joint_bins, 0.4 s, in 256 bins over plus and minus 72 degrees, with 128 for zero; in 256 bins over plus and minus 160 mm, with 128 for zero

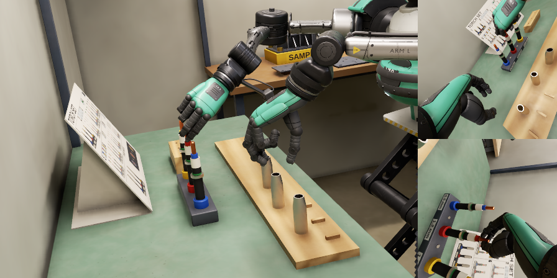R joints 104 24 -98 90 47 -53 9, 646 4 163, 62 -34 -71, 49 87 1, 4, tips 15 36 124, 24 55 126, 6 55 125, -10 40 65, -21 39 59. L joints 125 74 -110 105 98 -58 1, 523 289 179, 0 1 -100, -87 50 1, 34, tips 15 -22 124, 24 -71 125, 6 -71 125, -10 -40 66, -21 -39 59. Torso joints 250. Base. Camera 774 1106 519, -15 -93 -32, -97 20 -12

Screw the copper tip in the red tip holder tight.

128 117 128 121 121 108 146 0 129 135 124 128 124 125 128 124 125 128 128 126 128 128 125 128 128 128 128 128 128 128 91 128 128 128 128 128 128 128 128 128 128 128 128 128 128 128 128 128 128 128
